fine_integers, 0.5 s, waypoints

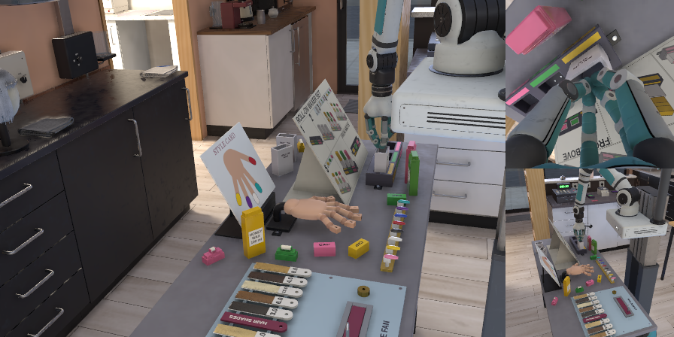R 311 -335 127, -2 0 -100, 99 11 -2, 1, tips 0 -5 148, 15 -5 147, 7 7 149, -7 8 148, -14 -5 148. Base. Camera -51 1180 725, 43 -81 -40, -89 -45 -6
31112,-33491,12662,-20789,-23270,199,101,0,-543,14769,1485,-464,14744,667,736,14915,-684,750,14837,-1424,-469,14774,0,0,0

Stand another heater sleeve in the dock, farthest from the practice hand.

31085,-33598,13012,-20788,-23263,187,0,0,-889,14702,894,-263,14667,526,755,14731,-526,684,14688,-878,-268,14718,-20,-12,-1
